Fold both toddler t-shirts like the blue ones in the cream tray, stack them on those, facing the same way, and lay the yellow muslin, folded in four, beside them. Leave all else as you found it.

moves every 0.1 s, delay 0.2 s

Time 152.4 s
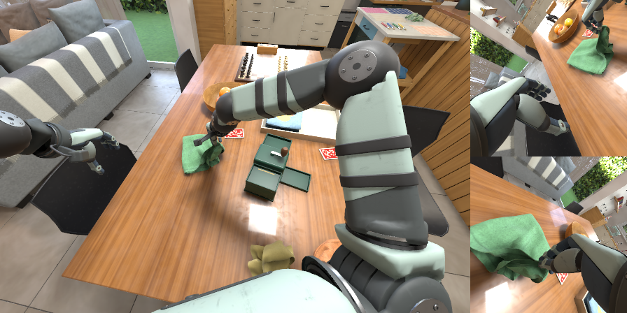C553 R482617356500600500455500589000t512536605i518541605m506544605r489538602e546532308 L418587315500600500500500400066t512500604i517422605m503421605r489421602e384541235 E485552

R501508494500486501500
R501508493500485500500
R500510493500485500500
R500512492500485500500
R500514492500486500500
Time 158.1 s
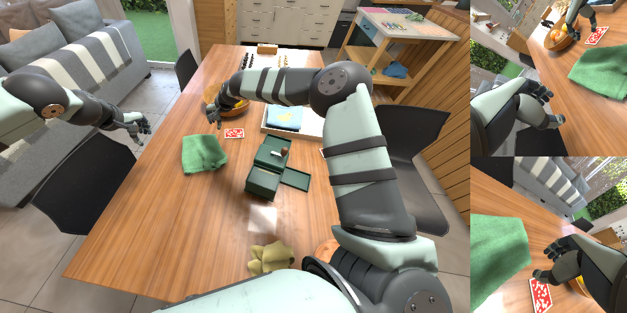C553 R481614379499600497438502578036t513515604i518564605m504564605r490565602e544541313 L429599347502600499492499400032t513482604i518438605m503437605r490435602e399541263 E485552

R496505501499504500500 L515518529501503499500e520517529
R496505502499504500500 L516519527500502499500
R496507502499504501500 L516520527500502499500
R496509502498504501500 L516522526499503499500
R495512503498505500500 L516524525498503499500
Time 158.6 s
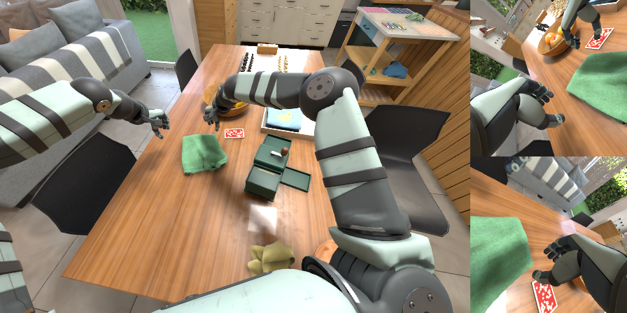C553 R479618380498600495444503583037t513515604i518564605m504564605r490565602e539544314 L438610365504600499487499401037t513485604i518436605m503436605r490436602e409549277 E485552

R493514503498506500500 L516526524498503499500
R492514503498505501500 L515524522498502499500
R493513503499505501500 L514523518497502500500
R495511502499504500500 L512517513498502500500
R497507500499503500500 L508512509499501500500
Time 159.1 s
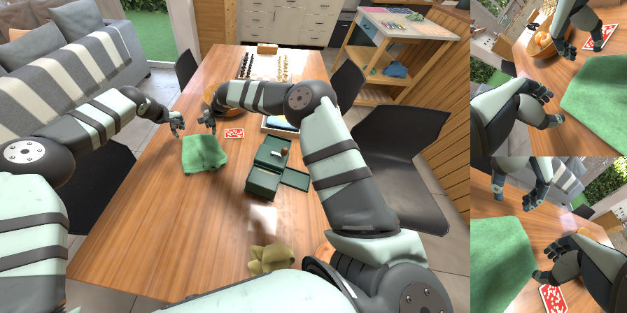C553 R475624382497600491451506587037t513515604i518564605m504564605r490565602e533550315 L445623376505600494483495402037t513485604i518436605m503436605r490436602e427560289 E485552

R498503499 L503506504
L501501499500500500500
L500499497
hold
hold
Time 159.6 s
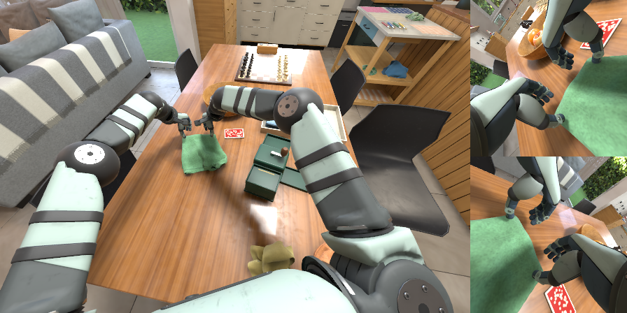C553 R474627383496599490455507589037t513515604i518564605m504564605r490565602e531552315 L448627380505600492481493402037t513485604i518436605m503436605r490436602e434564291 E485552

hold
L500499497
L500499496
hold
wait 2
R501502499 L500503498
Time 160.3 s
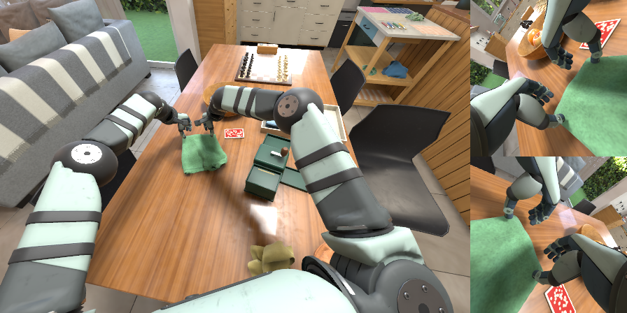C553 R474627383496599490455507589037t513515604i518564605m504564605r490565602e531552315 L448627380505600492481493402037t513485604i518436605m503436605r490436602e433564291 E485552

R501506499 L500507497
R500510499 L500511497
R500512499 L500512497
R500512499 L500512497
R500511499 L500511497
R500508499 L501509497
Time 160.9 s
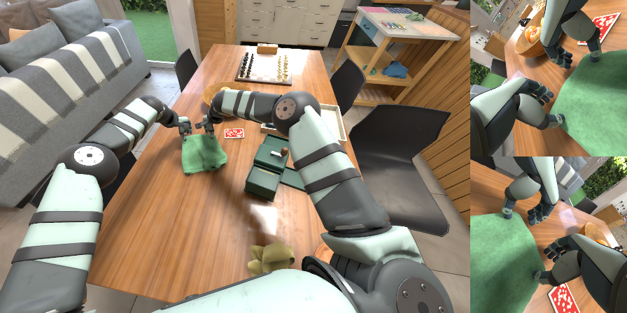C553 R474632383497599490455507589037t513515604i518564605m504564605r490565602e531556316 L448632379505600492481493402037t513485604i518436605m503436605r490436602e433567291 E485552

R501506498 L501506497
R501503498
hold
hold
hold
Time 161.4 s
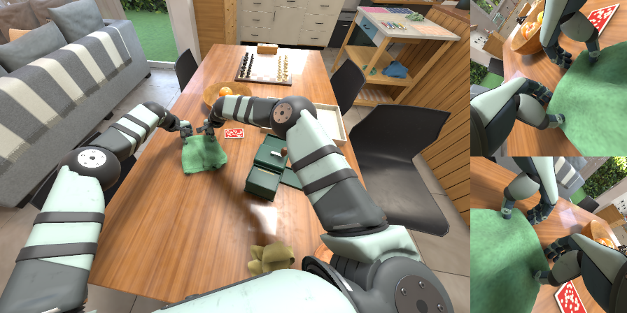C553 R474636383497599490455507589037t513514604i518564605m504564605r490565602e530557316 L448636379505600492481493402037t513485604i518436605m503436605r490436602e432568292 E485552

hold
R500500498
hold
Rt499500501
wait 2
L500500498
R500502499 L500501498
L500502498
R501502499t500500499 L500502498
L500502498
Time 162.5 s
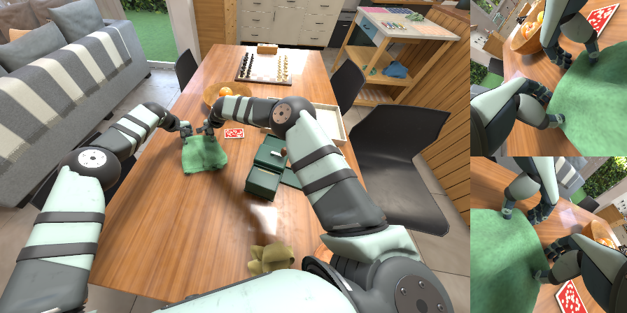C553 R474636383497599490455507589037t512515605i518564605m504564605r490565602e530558316 L448636379505600492481493402037t513485604i518436605m503436605r490436602e432569292 E485552

R501502499
L501502498
R500502499 L501503498t499500501
hold
R501502499 L500502498
Rt501500500
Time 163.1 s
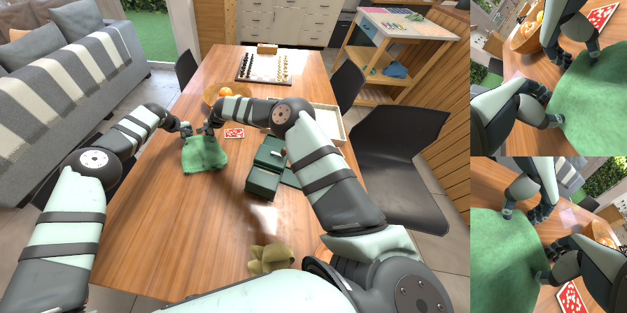C553 R474636383497599490455507589037t512514604i518564605m504564605r490565602e530558317 L448637379505600492481493402036t512485605i518436605m503436605r490436602e433569292 E485552

Lt500501500
hold
Rt500500501
hold
Lt500501499
R500502498t500502500i500498500m500498500r500498500 Lt500497500i500502500m500502500r500502500
Rt500505500i500495500m500495500r500495500 Lt500495500i500505500m500505500r500505500
R501502498t500505500m500495500r500495500 L500502497m500505500r500505500
R501502498t500505500i500496500m500495500r500495500 L500502496t500495500i500505500m500505500r500505500
R501502498t500505500i500496500m500495500r500495500 Lt500494500i500505500m500505500r500505500
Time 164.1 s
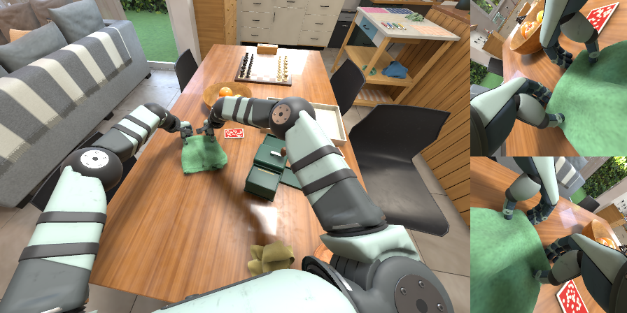C553 R474636383497599490455507589030t512517605i518560605m504559605r490560602e530558317 L448636379505600492481493402030t512483605i518440605m503441605r490440602e432569292 E485552

R501503498t500505500i500496500m500495500r500495500 L499503498i500505500m500505500r500505500
R501503498t500506500i500496500m500495500r500495500 L499503497t500494500i500505500m500505500r500505500
R501503498t500506500i500496500m500495500r500495500 Lt500493500i500505500m500505500r500505500
R501503498t501507500i500496500m500495500r500495500 Lt500493500i500505500m500506500r500505500
Rt501507499i500495500m500495500r500495500 L499503498i500506500m500506500r500505500
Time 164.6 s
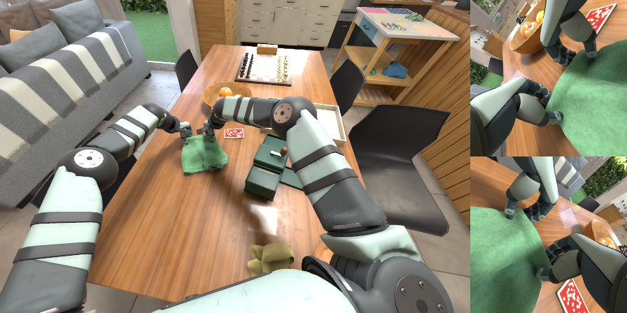C553 R474636382497599490455507589021t512520605i518555605m504553605r490554602e530557317 L448636379505600492481493402020t512479605i518446606m503447606r490447602e431568292 E485552

R501503499t501508499i500495500m500495500r500495500 L499503497t500497499i500507500m500506500r500505500
R501503498t501503499i500495500m500494500r500495500 Li500507500m500506500r500505500
R502503498i500494500m500494500r500495500 L500503497i500508499m500507499r500505500
R502503498i500494499m500494499r500494500 Li500509498m500507499r500505500
Ri500493500m500493499r500494500 Li500509498m500507499r500505500
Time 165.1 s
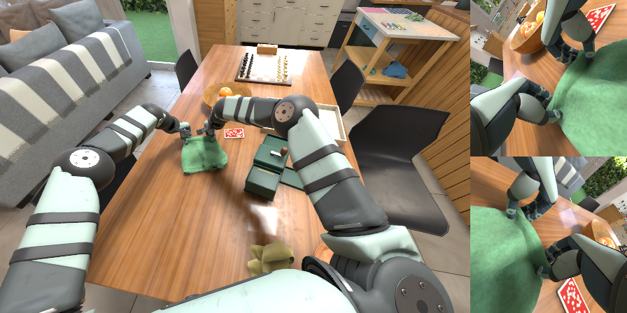C553 R474636382497599491455507589013t512523605i518550606m504546606r490546602e531557317 L448636378505600492481493402012t512478605i518452607m503454606r490454602e429568291 E485552

R501503498i500493499m500493499r500494500 Lm500507499r500506500
Ri500492499 L499502498t500496500i499505499m500504499
Rm500497498 Lt501480495i498510496m501506496
Rt501519495i498488496m501494496 Lt503466487i497517492m502510494
Rt503532487i497481491m501490494 L499503498t505458479i497522488m502513492
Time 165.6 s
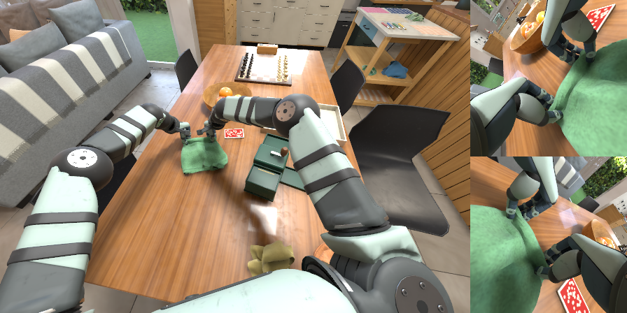C553 R474636381496599491455507589009t513522605i518544606m503542606r490539603e531556317 L448636378505600492481493402006t513477605i518459605m503459606r489461602e429567291 E485552

R502504498t504539480i497477487m501487492 Lm502514493
Ri498478488 Li497522488
Rt504536481 Lt505460479i497522487
R501503499500501499500t504536481m501486493 Lm502514492
Rt504536481i497477487
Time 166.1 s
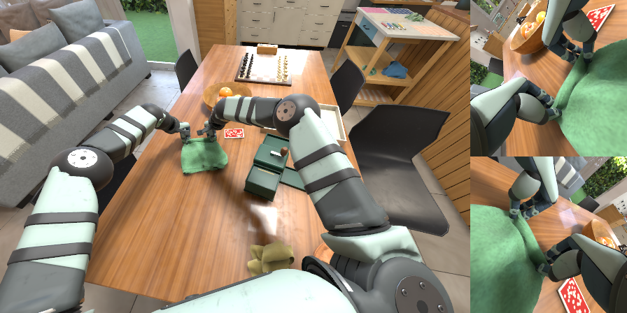C553 R474636381496599491455507589002t514527604i518542605m504541606r490539603e532556317 L448636378505600492481493402003t513475605i518460605m503460607r489461602e429568291 E485552

Rt504537481m501485492 Lt505460479
R501504499500500500500i497476487r500499499
Rt504537480
hold
Rt504538480
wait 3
R501502499 L499502498
R502497499501500501500 L499496498501500499500
R502490498502500501500 L499489497503500499500
R502480496504500502500 L499480496504500499500
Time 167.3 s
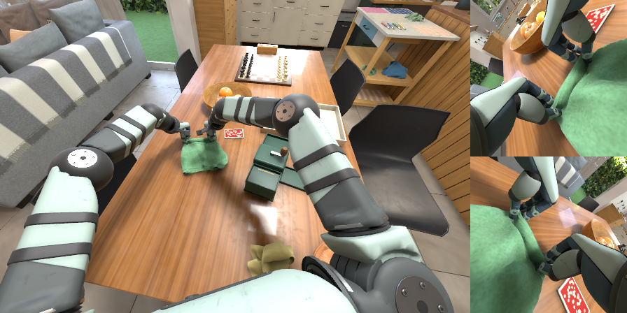C553 R474636381497600491455507589002t514527604i518541605m504541607r489539602e532556317 L448636378505600492481493402003t513475605i518459605m503459607r489461602e428567291 E485552

R502473493505500502500 L500473494505499499500
R504470492506500503500 L501470491507499499500
R504472491507499503500 L501471489507499499500
R504473489507499504500 L501473486507499498500i496524486
R504474486507499504500 L502474484508499498500
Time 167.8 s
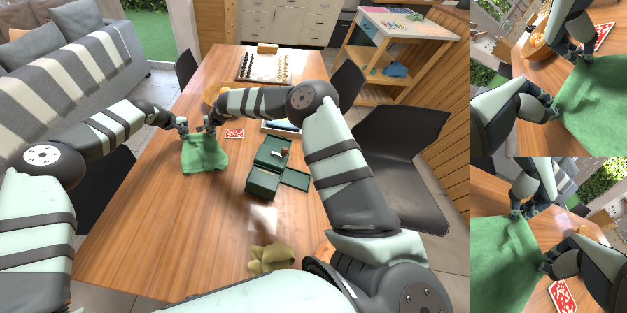C553 R475624378493600499455497589002t514527604i518542605m504541607r489539602e539545314 L448624375507600501481503402003t513474605i518459605m502459607r489461602e418557285 E485552

R505475484507498504500 L502474483509498499500
R505474484507498504500 L502474482509498499500t505460479
R505474486508498505500 L503474482509498499500e480493483
R504474487508498505500 L502475484509498498500
R503475490508498504500 L501474487508498498500
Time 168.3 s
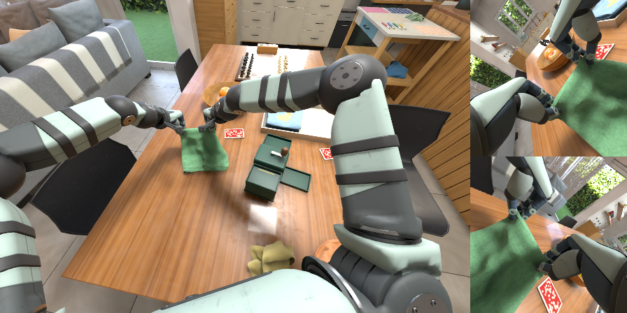C553 R477611372485598512453482586002t514528604i518542606m504541607r489539602e549534309 L450610367510598517484518403003t513474605i518458605m502459607r489461602e406550275 E485552

R503474492507498504500i496475486 L501473489508498499500
R503473492508498505500e517493494 L501473490509498499500
R503472492508498505500 L502473490509498499500
R503472493508498505500 L501472491509498499500
R503472494508498505500 L501472491509498499500
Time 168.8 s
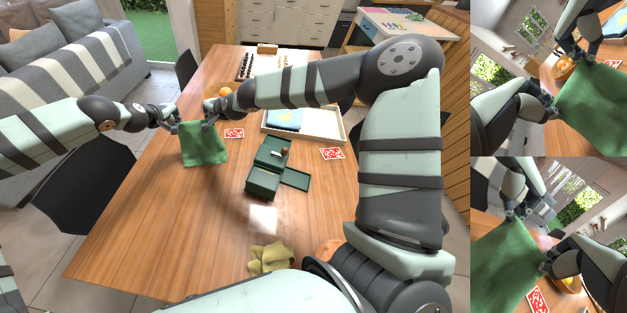C553 R478595367475593527452464580002t514528604i518542606m504542607r489539602e558528305 L451595361511593535489536407003t513473605i518458605m502458608r489461602e399546268 E485552

R502472494508498505500 L501472492510498499500
R502472495508498505500 L501472493510498499500
R502473496507498505500 L500474494509498499500e495499493
R502476497507498505500 L501476495508499499500
R501481498505499504500 L501482497506499500500
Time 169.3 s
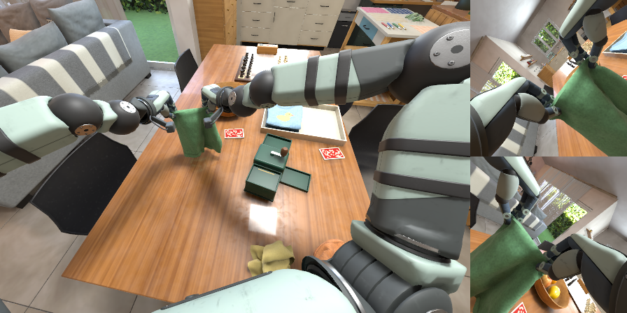C553 R478582365467586538453450573001t514528604i518542606m504542607r489539602e565524300 L451581359511586549493550414002t513473605i518458606m502458608r489461602e396542262 E485552

R501486499504499502500 L500486498505499500500
L500492498
R501497499501500501500
hold
hold
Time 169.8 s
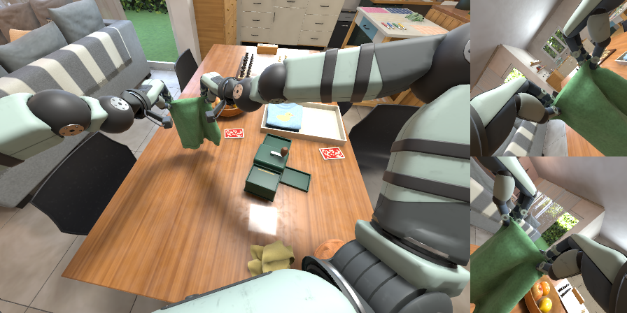C553 R478574365462582544454442568001t515528604i518543606m504542607r489539602e568523298 L451574358511582557494557418002t513473605i518458606m502458608r489461602e396541260 E485552

hold
hold
R500500500
hold
hold
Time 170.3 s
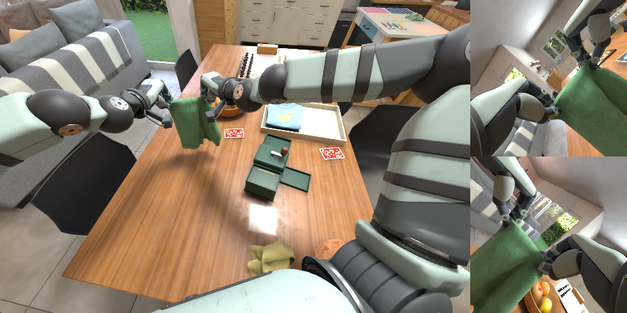C553 R478574365462581544454442568001t515528604i519543606m504542607r489539602e568524298 L451574358511582556494557418002t513473605i518458606m502458608r489461602e395541260 E485552

hold
hold
hold
hold
hold
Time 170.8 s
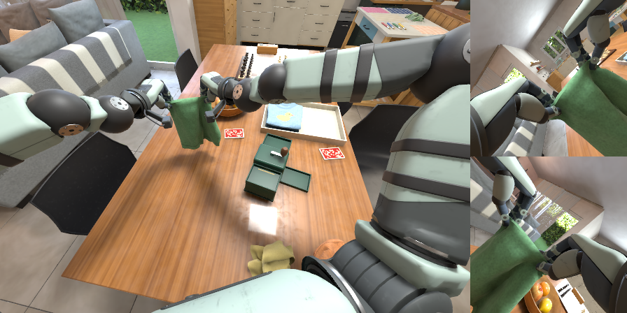C553 R478574365462582544454442568001t515528604i519543606m504542607r489539602e568524299 L451574358511582556494557418002t513473605i518458606m502458608r489461602e396541260 E485552

hold
hold
hold
hold
hold
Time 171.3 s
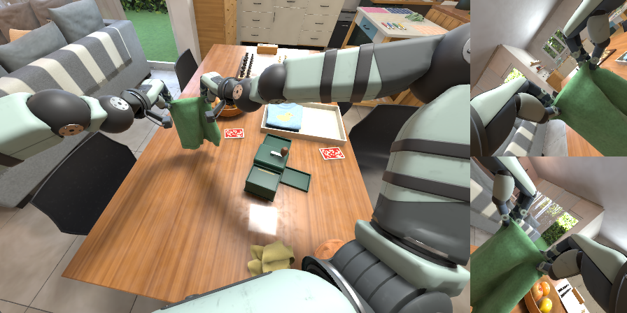C553 R478574365462582544454442568001t515528604i519543606m504542607r489539602e568524299 L451574358511582556494557418002t513473605i518458606m502458608r489461602e396541260 E485552

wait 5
R500494503501500501500 L499494503502500500500
R498489508502500502500 L498489508503500500500
R496484513504500502500 L497484513505499500500
R496481516505501503500 L496481517506499499500
R495479518505501504500 L496479518506499499500
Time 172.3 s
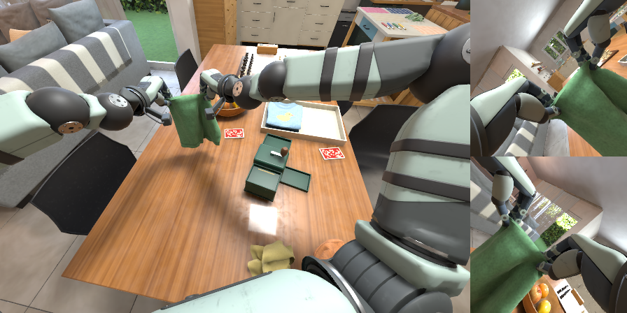C553 R477571368461580545455440567001t515528604i519543606m504542607r489539602e567524299 L450571361511580559495559420002t513473605i519458606m502458608r489461602e396541261 E485552

R495478518505501504500 L496479518507499500500
R495478518505501503500 L496478518507500500500
R495479517505501503500 L496479518506500500500
R494479518506500504500 L496478518507499499500
R495479518506500504500 L496479517507499499500
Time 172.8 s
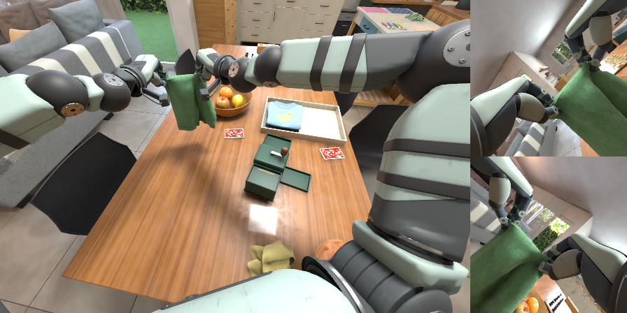C553 R475560378458573553460432562001t515528604i519543606m504542607r489539602e563524300 L448560371511573567496568427002t513473605i519458606m502458608r489461602e399540264 E485552

R496480516505501503500 L496481516506499500500
R496483513504501503500 L497483514505499500500
R497486511503501502500 L497486510504500500500
R498490508503500502500 L499490507503500500500e503506507
R499494503 L499494503e502505505
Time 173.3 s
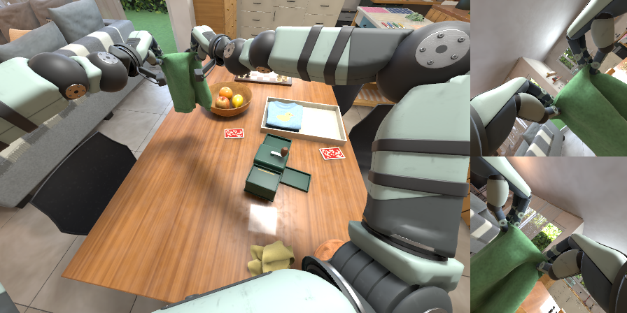C553 R472550388454566560465425556001t515529604i519543606m504542607r489539602e558526302 L446549381510565575497575434002t513473605i519457606m502458608r489461602e403540267 E485552

R500498500
L501498498501500500500
L501499498
hold
hold
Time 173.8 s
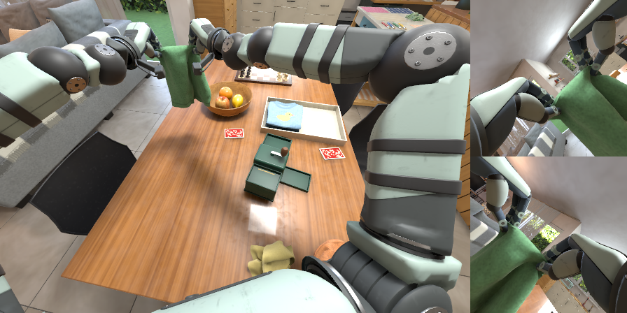C553 R471548389454564561466424555001t515529604i519543606m504542607r489539602e558526303 L445548382510564576498576436002t513473605i519457606m502458608r489461602e403540268 E485552

hold
L501499500
hold
hold
hold
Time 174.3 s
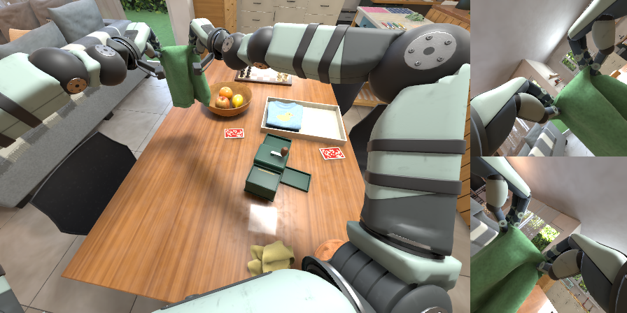C553 R471548389454564561466424555001t515529604i519543606m504542607r489539602e558526303 L445548382510564576498577436002t513473605i519457606m502458608r489461602e404541268 E485552

hold
hold
hold
B500500499
B501498491
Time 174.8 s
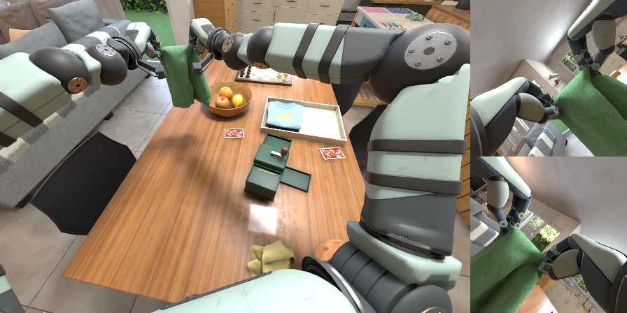C553 R471548389454564561466424555001t515529604i519543606m504542607r489539602e558526303 L445548382510564576498576436002t513473605i519457606m502458608r489461602e404541268 E485552

B503495477
L502500500 B505492461
B507489448
B509487437
B509485431
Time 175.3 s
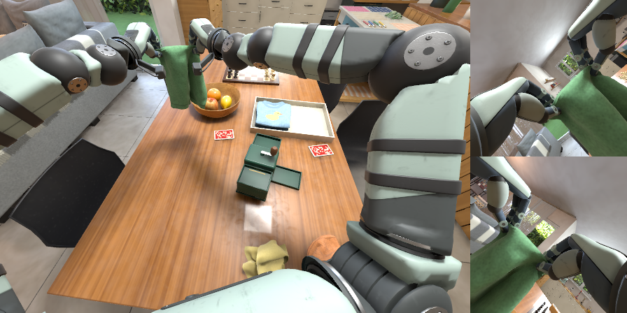C553 R472548389454565561466424555001t514529604i519543606m504542607r489539602e558526303 L446548383510564576498577436002t513472605i519457606m502458608r489461602e404541269 E485552

B509485427
B509485428
B509486433
B507488442
B506490452
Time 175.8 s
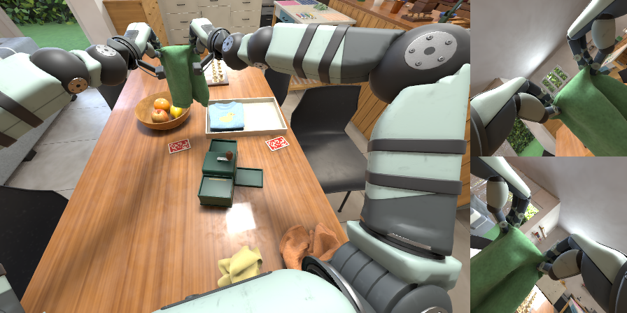C553 R471548389453564561466424555001t514529604i519543606m504542607r489539602e558526302 L445548382510564576498576436002t514472605i519457606m502458608r489461602e403541268 E485552

B504493465
B503496481
hold
hold
hold
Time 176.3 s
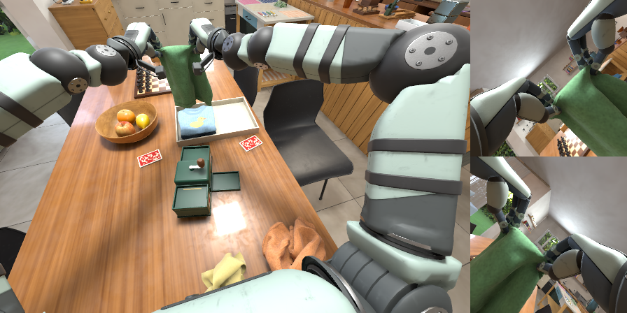C553 R471548389453564561466424555001t514529604i519543606m504542607r489539602e558526302 L445548382510564576498577436002t514472605i519457606m502458608r489461602e403541268 E485552

hold
hold
hold
hold
hold
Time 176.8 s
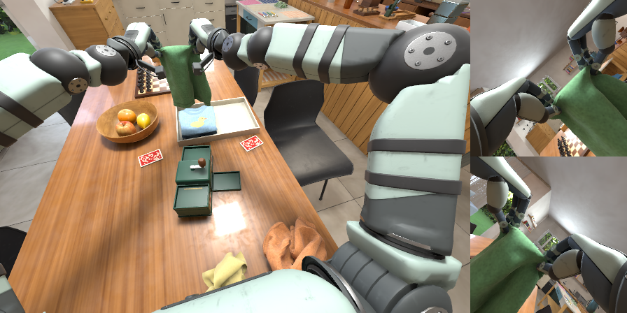C553 R471548389454564561466424555001t514529604i519543606m504542607r489539602e558526303 L445548382510564576498577436002t514472605i519457606m502458608r489461602e403541268 E485552

hold
E510494
E531480
E553465
E561459
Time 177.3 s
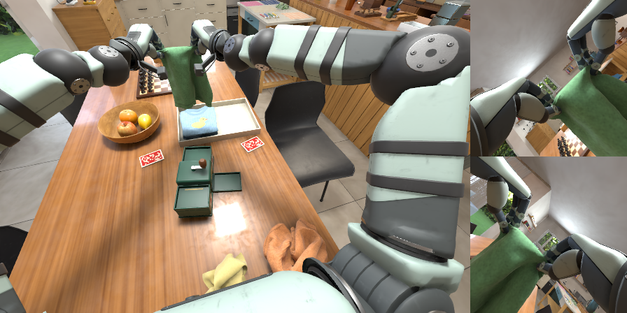C551 R478549390456564563468424556001t514529604i519543606m504542607r489539602e561526300 L451549384513564576495577436002t514472605i519457606m502458608r489461602e405541272 E487551

E546469
hold
hold
hold
hold
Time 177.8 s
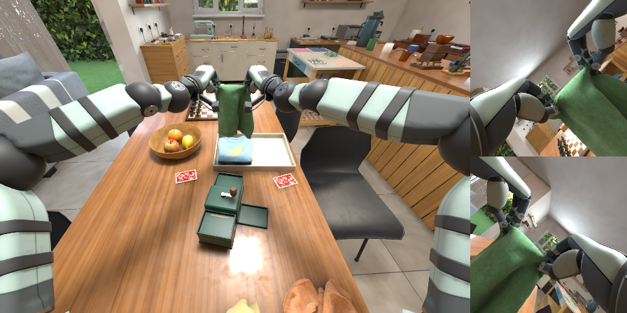C543 R513552389470564571481424562001t514529604i519543606m504542607r489539602e575530284 L486552389529564571481577438002t514472605i519457606m502458608r489461602e417544289 E500542

hold
hold
hold
hold
hold
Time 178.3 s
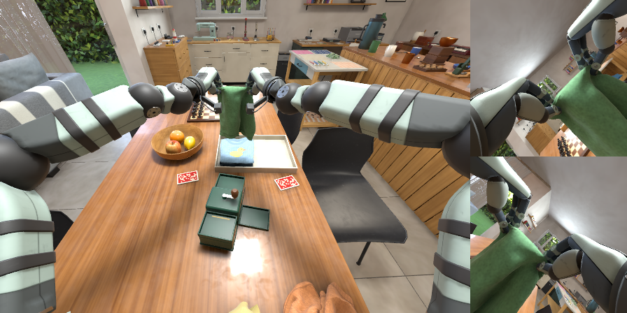C543 R513552389471564571481424562001t514529604i519543606m504542607r489539602e575530284 L486552389529564571481577438002t514472605i519457606m502458608r489461602e417544290 E500542

hold
hold
hold
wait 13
B504500500
B512500500
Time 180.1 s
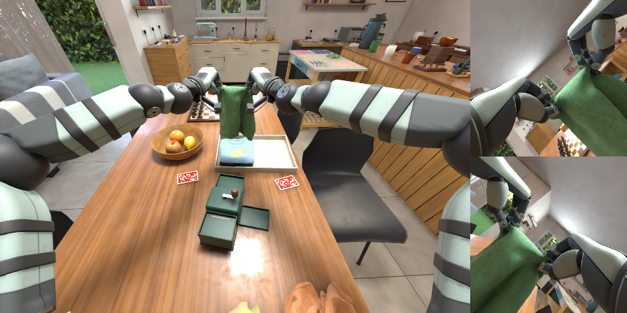C543 R513552389471564571481424562001t514529604i519543606m504542607r489539602e575530284 L486552389529564571481577438002t514472605i519457606m502458608r489461602e417544290 E500542

R500500500 B519500500
B516500500
hold
hold
hold
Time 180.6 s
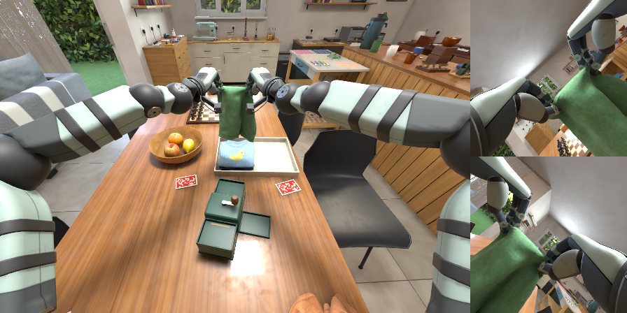C543 R513553389471565570481424562001t514529604i519543606m504542607r489539602e575529282 L486553389529565570481576438002t514472605i519457606m502458608r489461602e417544288 E500542

hold
hold
hold
hold
hold
